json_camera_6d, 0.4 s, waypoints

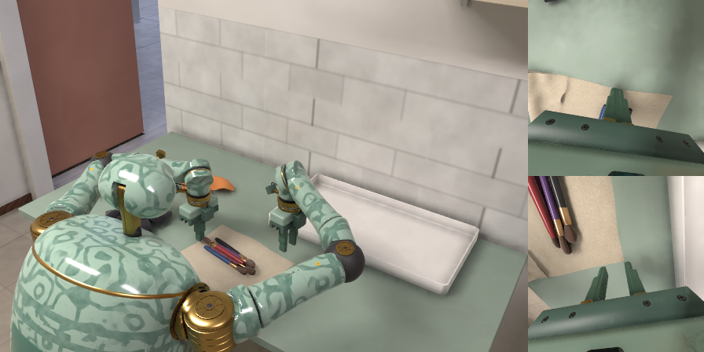R 66 185 1478, -3 87 50, 65 -36 67, 31. L -188 175 1583, -3 86 50, 65 -36 67, 0. Base. Camera 972, 2 -87 -50
{"right": {"position": [0.066, 0.185, 1.478], "rotation": [-0.757, -0.340, 0.557, 0.653, -0.361, 0.666], "gripper": 0.031}, "left": {"position": [-0.188, 0.175, 1.583], "rotation": [-0.759, -0.349, 0.549, 0.650, -0.364, 0.667], "gripper": 0.000}, "base": [0.000, 0.000, 0.000]}

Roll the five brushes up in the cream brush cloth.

{"right": {"position": [0.066, 0.185, 1.478], "rotation": [-0.757, -0.340, 0.557, 0.653, -0.361, 0.666], "gripper": 0.031}, "left": {"position": [-0.179, 0.180, 1.576], "rotation": [-0.759, -0.348, 0.550, 0.650, -0.356, 0.672], "gripper": 0.000}, "base": [0.000, 0.000, 0.001]}
